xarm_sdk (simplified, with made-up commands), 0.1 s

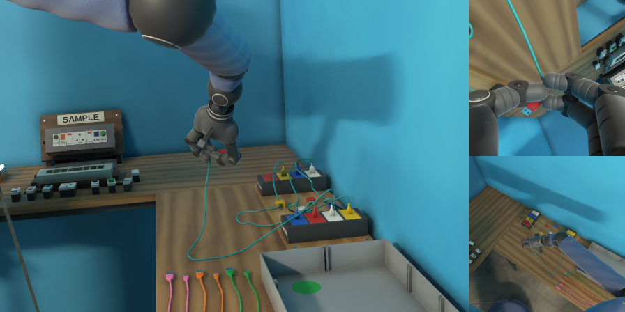R 649 15 159, -2 69 -73, -72 50 48, 0, tips 0 -10 158, 15 4 160, -15 4 160. Base. Camera 338 -1481 537, 23 94 -24, 96 -26 -6
arm.set_servo_cartesian([649.3, 15.1, 158.7, 146.4, 29.0, -142.5])
arm.set_gripper_position(0)
arm.move_thumb(0.0, -10.0, 158.4)
arm.move_index(15.2, 4.3, 160.3)
arm.move_middle(-15.2, 3.9, 159.7)
base.move(0.0, 0.0, 0.0)

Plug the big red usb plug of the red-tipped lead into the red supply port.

arm.set_servo_cartesian([679.5, 33.9, 159.0, 134.8, 21.1, -162.7])
arm.move_thumb(0.0, -7.6, 157.0)
arm.move_index(15.2, 2.2, 159.3)
arm.move_middle(-15.2, 1.5, 158.3)
base.move(0.0, -0.1, 0.0)
